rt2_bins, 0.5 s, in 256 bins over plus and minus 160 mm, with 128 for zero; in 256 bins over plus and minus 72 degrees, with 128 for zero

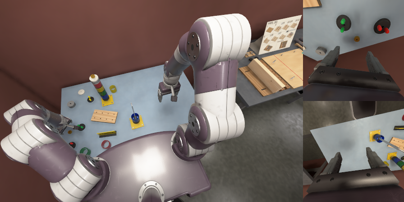R 330 -214 392, 0 0 -100, 0 100 0, 76. L 455 469 129, 24 30 -92, -79 62 0, 82. Base. Camera 6 -19 996, 47 -15 -87, -30 -95 0

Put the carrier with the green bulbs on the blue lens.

0 128 128 128 128 128 128 50 142 115 114 141 119 161 34 128 128 128
